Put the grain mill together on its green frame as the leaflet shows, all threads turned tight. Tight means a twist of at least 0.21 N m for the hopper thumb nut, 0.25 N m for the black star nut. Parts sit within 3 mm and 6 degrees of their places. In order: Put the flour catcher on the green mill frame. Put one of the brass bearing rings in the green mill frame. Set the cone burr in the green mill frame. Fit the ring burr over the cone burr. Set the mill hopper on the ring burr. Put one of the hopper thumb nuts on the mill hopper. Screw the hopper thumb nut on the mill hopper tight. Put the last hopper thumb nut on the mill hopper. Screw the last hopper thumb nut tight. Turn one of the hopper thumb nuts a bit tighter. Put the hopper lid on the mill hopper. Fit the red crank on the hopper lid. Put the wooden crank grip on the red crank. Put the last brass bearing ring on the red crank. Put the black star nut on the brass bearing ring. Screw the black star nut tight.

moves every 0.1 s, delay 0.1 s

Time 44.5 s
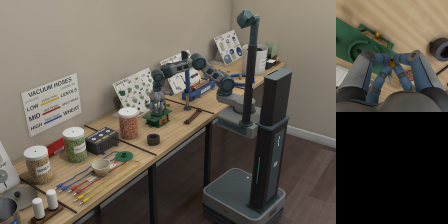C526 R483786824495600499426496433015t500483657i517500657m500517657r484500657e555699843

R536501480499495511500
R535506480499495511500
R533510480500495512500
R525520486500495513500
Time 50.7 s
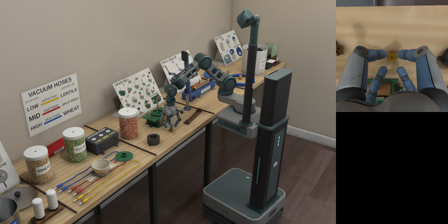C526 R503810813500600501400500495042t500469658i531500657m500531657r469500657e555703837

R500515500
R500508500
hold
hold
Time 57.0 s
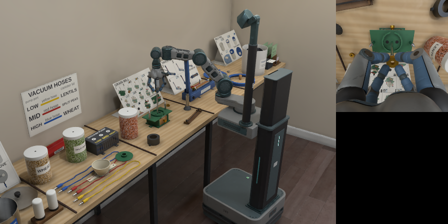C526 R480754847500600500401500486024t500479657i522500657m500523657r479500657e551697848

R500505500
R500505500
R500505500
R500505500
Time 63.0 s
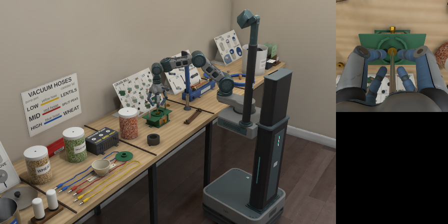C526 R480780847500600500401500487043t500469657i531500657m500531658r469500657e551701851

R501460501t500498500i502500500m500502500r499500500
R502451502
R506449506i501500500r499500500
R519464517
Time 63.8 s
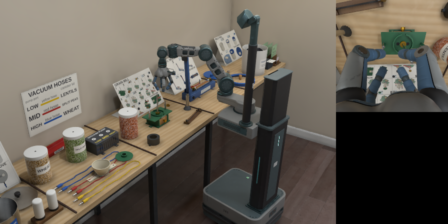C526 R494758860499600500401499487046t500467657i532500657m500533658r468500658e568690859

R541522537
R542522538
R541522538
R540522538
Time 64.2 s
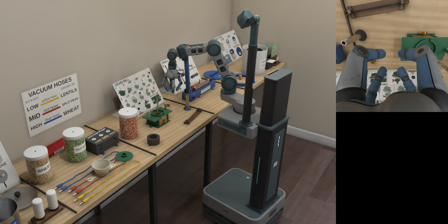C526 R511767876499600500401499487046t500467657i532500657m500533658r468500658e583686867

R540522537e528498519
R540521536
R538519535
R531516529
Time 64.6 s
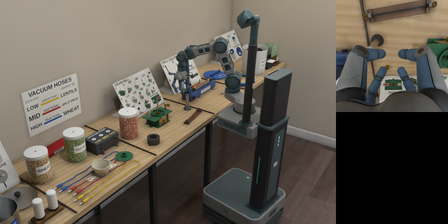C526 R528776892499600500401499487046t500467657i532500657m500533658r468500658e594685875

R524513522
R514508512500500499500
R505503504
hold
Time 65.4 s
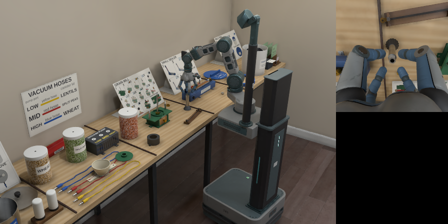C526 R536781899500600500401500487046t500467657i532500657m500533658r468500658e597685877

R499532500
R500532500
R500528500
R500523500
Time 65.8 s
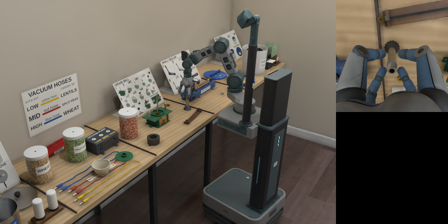C526 R536795899501600500401501486046t500467657i532500657m500533658r468500658e590688879

R500517500500500501500
R500512500
R501507500
hold
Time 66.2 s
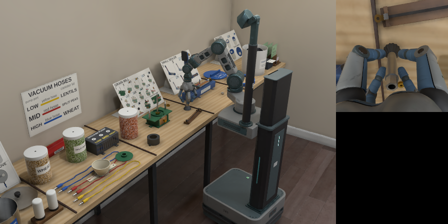C526 R536801899500600500401500487046t500467657i532500657m500533658r468500658e588690880

hold
Rt500505500i495500500m500495500r505500500
hold
Rt500505500i495500500m500495500r505500500
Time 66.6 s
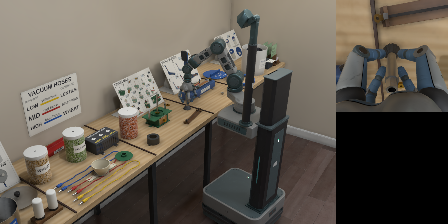C526 R536802899500600500401500487040t500471657i529500658m500530658r471500658e588690880

Rt500505500i495500500m500495500r505500500
Rt500505500i495500500m500495500r505500500
Rt500505500i495500500m500495500r505500500
Rt500505500i495500500m500495500r505500500
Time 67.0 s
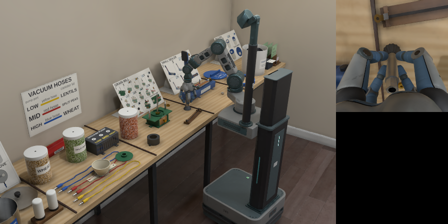C526 R536802899500600500401500487029t500477657i524500658m500524658r476500658e588690880

Rt500505500i495500500m500495500r505500500
Rt500505500i495500500m500495500r505500500
Rt500505500i495500500m500495500r505500500
Rt500501499i499500499m500498499r502500499
Rt500509495i486500492m500485492r515500492
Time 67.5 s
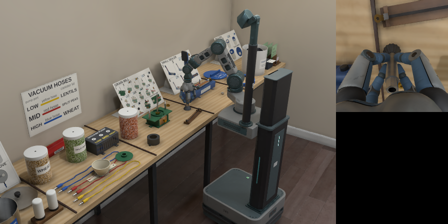C526 R536801899500600500401500487019t500481658i519500658m500520658r481500658e588690880

Rt500518489i473500483m500472483r527500483
Rt500524486i465500476m500465476r535500476
Rt500522486
hold
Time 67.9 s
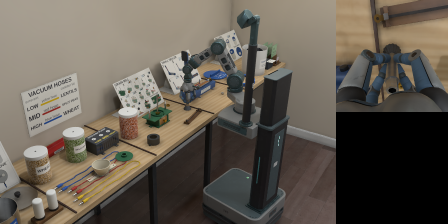C526 R536802899500600500401500487016t500483656i517500656m500518657r483500657e588690880

hold
R500489500t500521487
R498478499
R491469491500501500500
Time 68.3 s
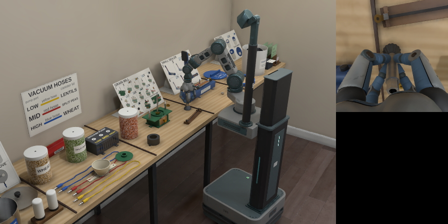C526 R536799899500600500401500487015t500483656i517500656m500518657r483500657e590688880

R483465482500502500500
R473462474500503500500
R469461468500504500500
R466460466500504500500
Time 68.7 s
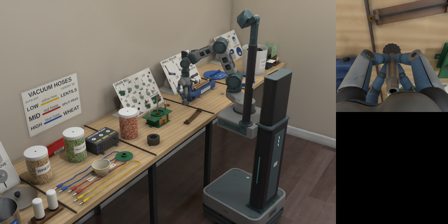C526 R528784891499600500401499490015t500483656i517500656m500518657r483500657e589686873

R466460465500504500500
R466460466500504500500
R466461466500504500500
R466461465500505500500
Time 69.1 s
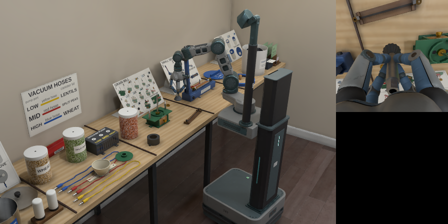C526 R513767877500600500400500496015t500483656i517500656m500518657r483500657e582686866

R466461465500505500500
R466460465500504500500
R466461466500504500500
R466461466500504500500
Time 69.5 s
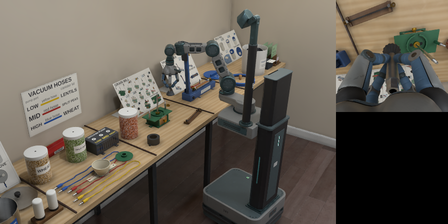C526 R499751862500600500400500503015t500483656i517500656m500518657r483500657e569688858

R466462466500504500500
R468468470500503501500
R471478476500503501500
R477496487
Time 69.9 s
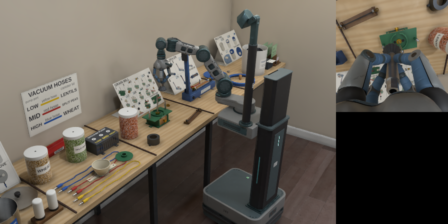C526 R485737848500600500400500508015t500483656i517500656m500518657r483500657e552696847

R484510496
R492510501
R498503502
hold
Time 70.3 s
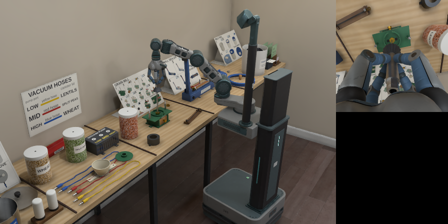C526 R480739846500600500400500509015t500483656i517500656m500518657r483500657e547699846

hold
hold
R501500500500502501500
R501502500501505502500t500520488m500466476r534500476
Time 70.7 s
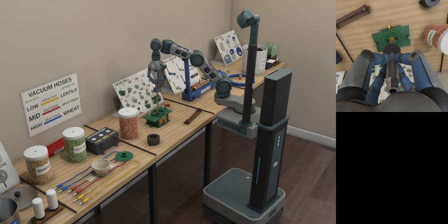C526 R479740846500600500401500510015t500483656i517500656m500518657r483500657e548698846

R501503501500506502500
R501504500
R500504499500501500500
R501504500
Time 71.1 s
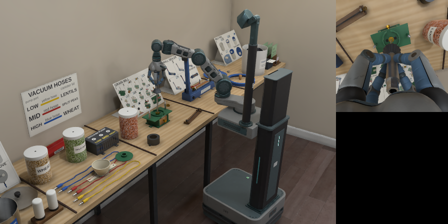C526 R480742846498600500401498516015t500483656i517500656m500518657r483500657e550697847

R501504501
R501504501
R500504499
R500504499
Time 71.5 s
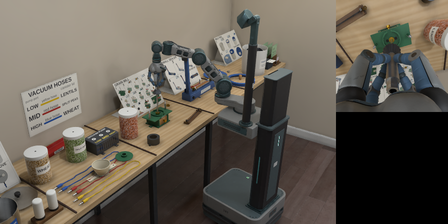C526 R480744846498600500401498516015t500483656i517500656m500518657r483500657e551697847

R500504500
R501504501
R501504500
R501504500
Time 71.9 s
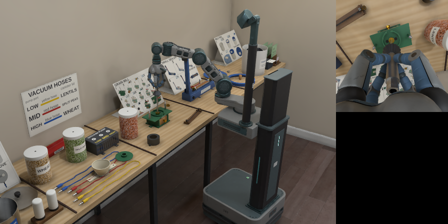C526 R480747846498600500401498516015t500483656i517500656m500518657r483500657e552696848

R501504500
R500499500
R499497500
hold
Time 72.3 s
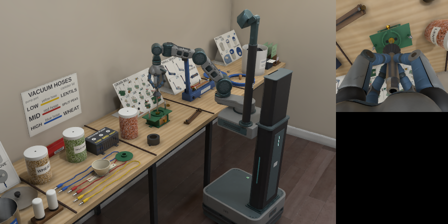C526 R479747846498600500401498516015t500483656i517500656m500518657r483500657e551696848

hold
hold
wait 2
R500499501
R500500501
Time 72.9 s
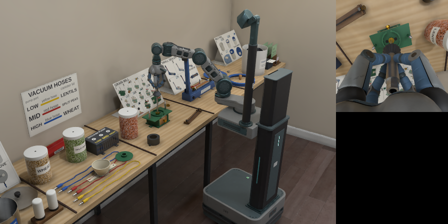C526 R479747846498600500401498516015t500483656i517500656m500518657r483500657e551696848

R500501500
R500501499
R500501498
R501501498
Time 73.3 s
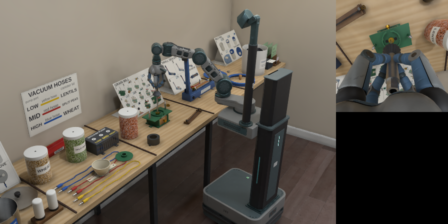C526 R479747846498600500401498516015t500483656i517500656m500518657r483500657e551696848

R502501499
R503500500
R502500501
R501500502
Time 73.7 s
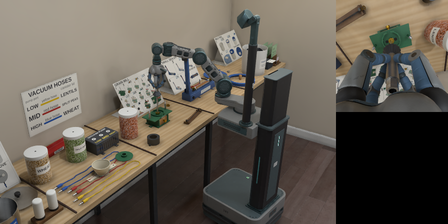C526 R480747846498600500401498516015t500483656i517500656m500518657r483500657e552696848

R500500503
hold
R499501500t500520489m500465475
hold
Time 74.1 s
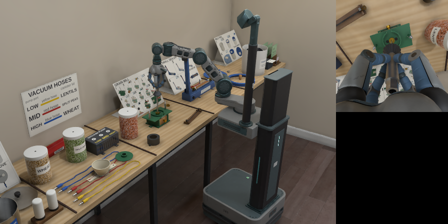C526 R480747847498600500401498516015t500483656i517500656m500518657r483500657e552696848

R499500499
hold
hold
hold
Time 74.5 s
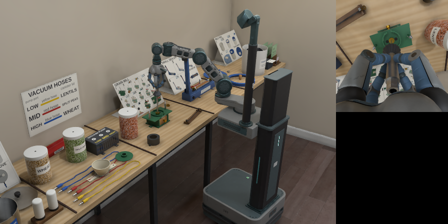C526 R480747846498600500401498516015t500483656i517500656m500518657r483500657e552696848

R499501500
R499503499
R499505499
R500498500
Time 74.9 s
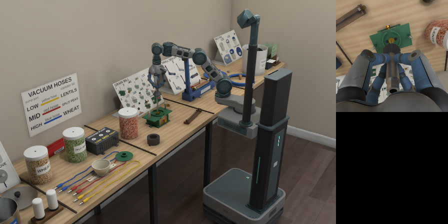C526 R480748846498600500401498516015t500483656i517500656m500518657r483500657e552696848

R500493501
hold
hold
hold
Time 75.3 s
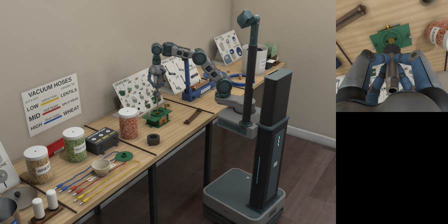C526 R479747846498600500401498516015t500483656i517500656m500518657r483500657e551696848

hold
hold
R499500500
R499501500
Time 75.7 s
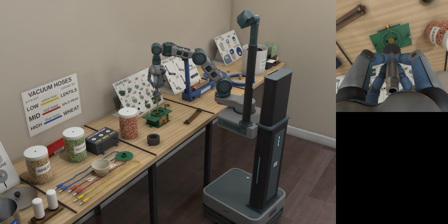C526 R479747846498600500401498516015t500483656i517500656m500518657r483500657e551697848

R499501499
R500501498
R502500498
R503501498
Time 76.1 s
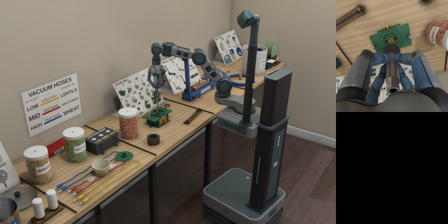C526 R479747846498600500401498516015t500483656i517500656m500518657r483500657e551696848

R503501500
R502501502
R501500503
R500500503
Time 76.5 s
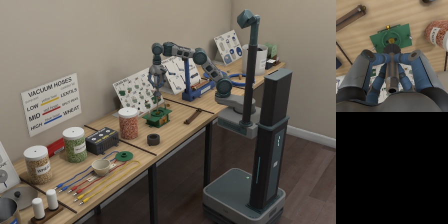C526 R480747846498600500401498515015t500483656i517500656m500518657r483500657e552696848

R499500503
R498500501
R498500499
R499500498
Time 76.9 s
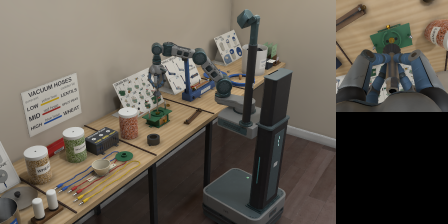C526 R480747847498600500401498516015t500483656i517500656m500518657r483500657e552696848

hold
hold
hold
R501501500
R501503500
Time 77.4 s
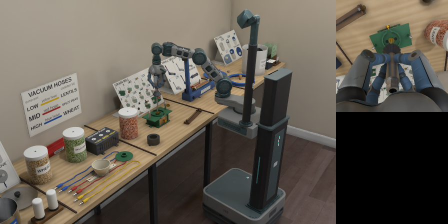C526 R480747846498600500401498516015t500483656i517500656m500518657r483500657e552696848

R500505500499499500500
R500499500500500500500
hold
hold
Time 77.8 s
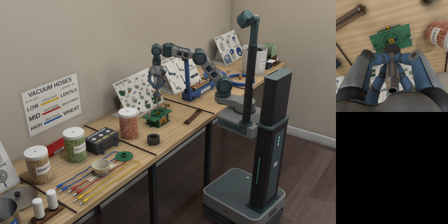C526 R479747846498600500401498516015t500483656i517500656m500518657r483500657e552696848

hold
hold
hold
hold
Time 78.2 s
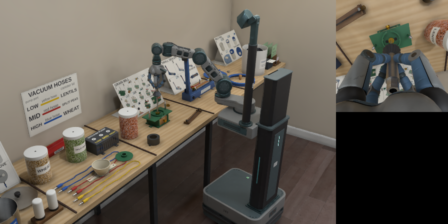C526 R480747846498600500401498516015t500483656i517500656m500518657r483500657e552696848

R499499500499499500500
R499500500
R500501499500500500500
R501501499t500519489i467499477r534499475
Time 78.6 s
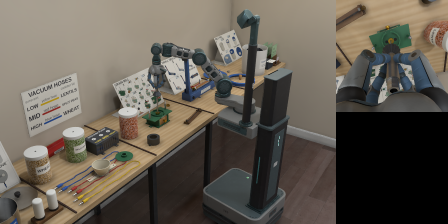C526 R479747846498600500401498515015t500483656i517500656m500518657r483500657e551697847

R502501499
R502501500
R501501501
R501500501
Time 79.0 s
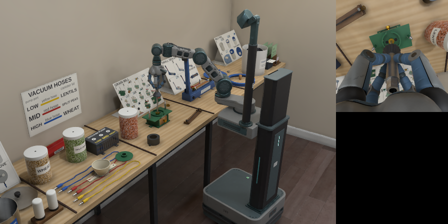C526 R480748846498600500401498515015t500483656i517500656m500518657r483500657e552696847

R500500501
R500501501
R499501501
R499501500
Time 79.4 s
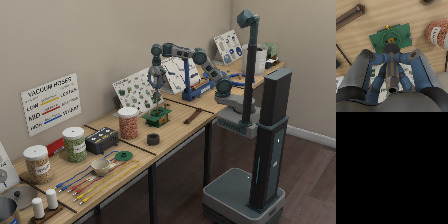C526 R480749847498600500401498515015t500483656i517500656m500518657r483500657e552696848

R500501499
hold
hold
hold
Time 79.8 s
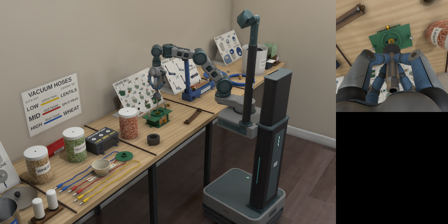C526 R480750846498600500401498515015t500483656i517500656m500518657r483500657e552696848

R500512500
R500524500e503498503
R501531501e502497502
R500530499e501500502
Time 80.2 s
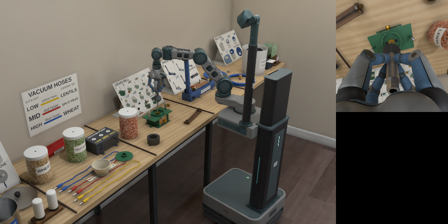C526 R480759846498600500401498515015t500483656i517500656m500518657r483500657e553696848

R500530500
R500530500
R500531500
R500530500
